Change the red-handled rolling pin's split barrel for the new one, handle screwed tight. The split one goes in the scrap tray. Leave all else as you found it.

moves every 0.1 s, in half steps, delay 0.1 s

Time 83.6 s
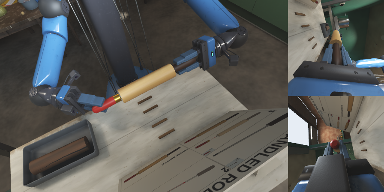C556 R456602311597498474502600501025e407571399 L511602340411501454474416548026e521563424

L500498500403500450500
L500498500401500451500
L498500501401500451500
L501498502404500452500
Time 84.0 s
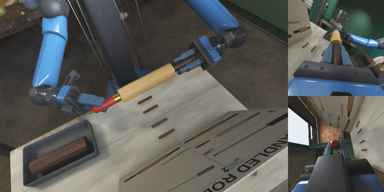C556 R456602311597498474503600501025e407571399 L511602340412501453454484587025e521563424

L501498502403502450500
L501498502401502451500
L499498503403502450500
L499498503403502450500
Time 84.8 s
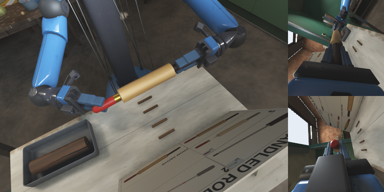C556 R456602311597498475502600501025e407571398 L511602340412500453498600505025e521563424

L499500503403502450500
L499498503402502449500
L499498503402502449500
L499500503404502448500
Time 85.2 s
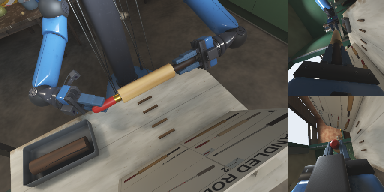C556 R456602311597498475502600501025e407571399 L511602340412500453529578445025e521563424

L501500502404502448500
L501500502404502448500
L501500502402502449500
L501500502402500449500
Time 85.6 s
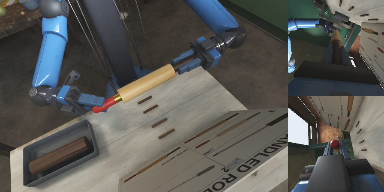C556 R456602311597498475502600501025e407571399 L511602340412500453547495412025e521563424

L501500502404500448500
L500500500405500450500
R498496501 L500500500410500452520
L503500501445500470500
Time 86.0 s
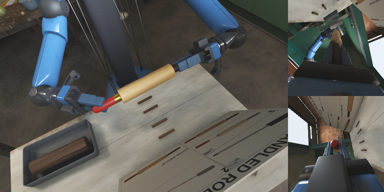C556 R456602311597498474502600501025e407571399 L510602340411500454530424442025e521563424

L503500501480500488500
hold
hold
hold
L498498501506500504500
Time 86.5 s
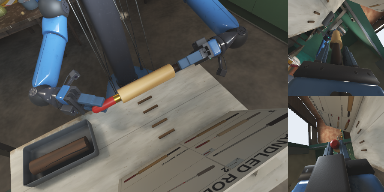C556 R456602311597498474502600501025e407571399 L511602340411500454526418449045e521563424

L498498501533500517500
L500500500559500530500
L500500500572500536500
L500498500575500537500
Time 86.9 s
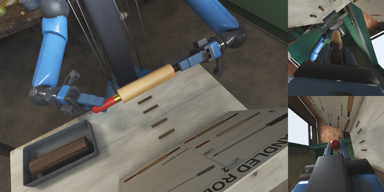C556 R456602311597498474502600501025e407571399 L511602340411500454538443427045e521563424

L500498500573498538500
L499500503568498535500
L499500503543500522500
hold
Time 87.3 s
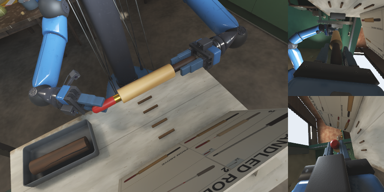C556 R456602311597498474502600501025e407571399 L511602340412501453547497412045e521563424

L500498500503500501500
hold
hold
L503500503503500490500
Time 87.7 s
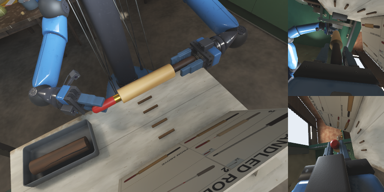C556 R456602311597498474502600501025e407571399 L511602340412501453547501412045e521563424

L506502504508500482500
L506502504513500473500
L509500505515500468500
L511500506517500467500
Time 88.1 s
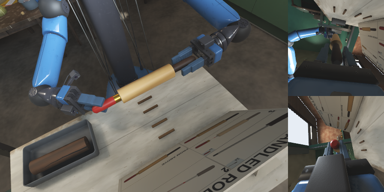C556 R456602311597498474502600501025e407571399 L512602341413518454547500412045e517565429

L511500506517500467500
L511500506516500465500
L512500508516500465500
L514500507515500468500
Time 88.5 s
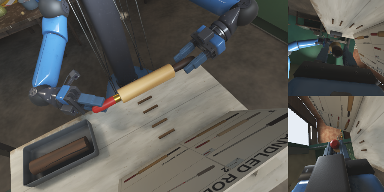C556 R456602311597498474502600501025e407571399 L515602342421546458547500412045e514567432

L513500506515500468500
L511500506515500473500
L509498505511500478500
L505498502506500487500
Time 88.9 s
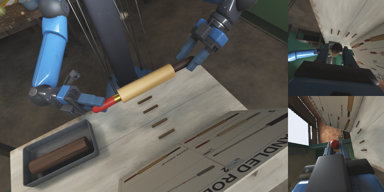C556 R456602311597498474502600501025e407571399 L517602344434566465547500412045e513567432

hold
hold
L501500502500502500460
L501500502500500500460
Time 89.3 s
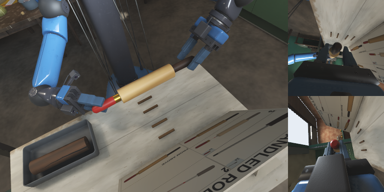C556 R456602311597498474502600501025e407571399 L518602344437569466547499412045e513567431

L500498500500500500460
L498498501
L498500501500500500461
hold
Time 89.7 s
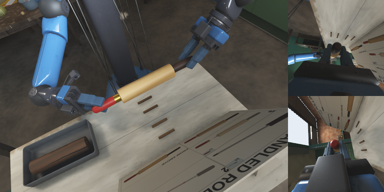C556 R456602311597498474502600501025e407571399 L518602344437570466546499411026e513567431

hold
hold
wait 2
R500498500511500500500
R500498500520500507500
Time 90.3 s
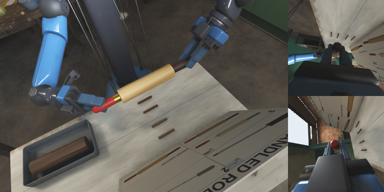C556 R456602311597500474501600504025e407571399 L518602344437569466547499412025e513567431

R498500501526500511500 L498502501497500499500
R499502503531500513500
R498502501532500515500 L498504501497500497500
R498504501533500517500 L498506501497500497500
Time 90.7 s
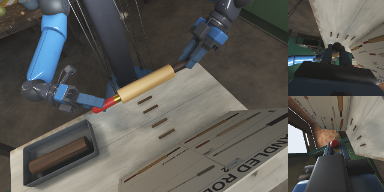C556 R456603311596517476489596525025e408571401 L518603344437569465547497412025e512567432

R498508501531498518500 L498508501497500497500
R500510500531498518500 L499508498
R498510501531498518500 L499510498497500497500
R498512501533498517500 L497510499
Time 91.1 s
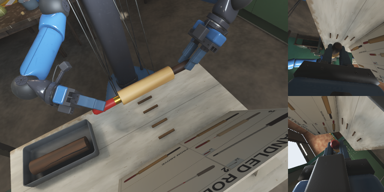C556 R455605310592536483476585547024e407571399 L517605344438569463547495412025e512568433

R498514501533498517500 L498512501497500499500
R497516503532498515500 L498514501497502497500
R497516503530498516500 L497516499
R498518501533498517500 L498518501497500499500
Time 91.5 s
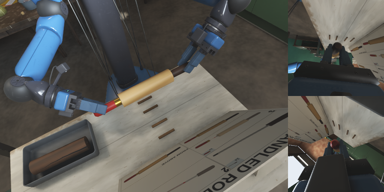C556 R455609311586550494466567566024e407571394 L517609344439569462546493412025e511568434

R498520501533498517500 L498520501497500497500
R496522501533498517500 L497522499
R496522501533498517500 L497522499497502497500
R496524501533498517500 L497524499495502498500
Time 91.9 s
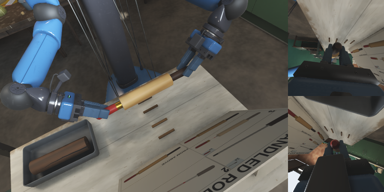C556 R454614310579561508459544580024e407570386 L516614343439569461546491412025e510568435

R497526503533498517500 L496526501495500498500
R497526503533498517500 L498526501
R497528503535500518500 L497528499495502498500
R496530501535500518500 L497528497492502497500
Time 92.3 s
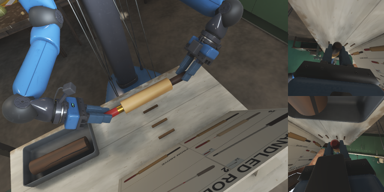C556 R454619311572566521454522586025e408569379 L516620344439569460546490412026e510568435

R498528501530500516500 L497526499
R498522501524500512500 L497520499495500498500
R499510503514500507500 L498510501
R499502503
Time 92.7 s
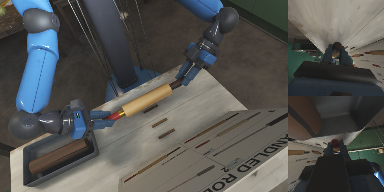C556 R453625311565568535453500588025e409566368 L515625343440569459546487412025e510568435

hold
hold
hold
L499498498
hold
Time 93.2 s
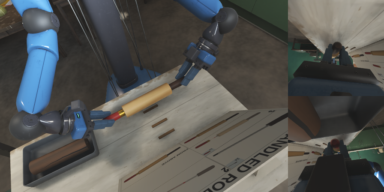C556 R453625311565568535453500588025e409566368 L515625343441569458546487412025e510568435

R500500500 L499496496
hold
hold
hold
